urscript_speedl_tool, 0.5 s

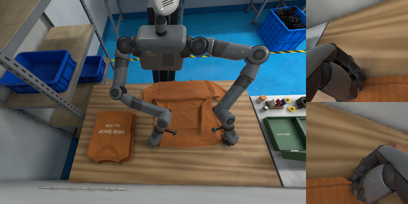R -48 942 205, 5 100 6, -68 7 -73, 1, tips 18 42 120, 25 58 123, 6 61 123, -14 60 121. L 390 943 211, -6 100 6, -65 -8 76, 0, tips 18 -45 119, 24 -57 122, 6 -60 122, -14 -61 121. Base. Camera 957, -7 87 48, 100 8 0

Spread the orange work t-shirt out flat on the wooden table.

speedl(in_tool([-0.001, -0.010, 0.000, 0.02, -0.01, 0.00]), a=5) # right
rq_move(255) # right
set_thumb([0.001, 0.020, -0.007]) # right
set_index([-0.002, -0.015, -0.004]) # right
set_middle([0.000, -0.011, -0.002]) # right
set_ring([0.001, -0.005, 0.000]) # right
speedl(in_tool([0.001, 0.010, 0.001, -0.01, -0.01, 0.00]), a=5) # left
rq_move(255) # left
set_thumb([0.000, -0.020, -0.007]) # left
set_index([-0.003, 0.015, -0.003]) # left
set_middle([0.000, 0.010, -0.003]) # left
set_ring([0.001, 0.005, 0.000]) # left
set_base([0.000, 0.000, 0.000])
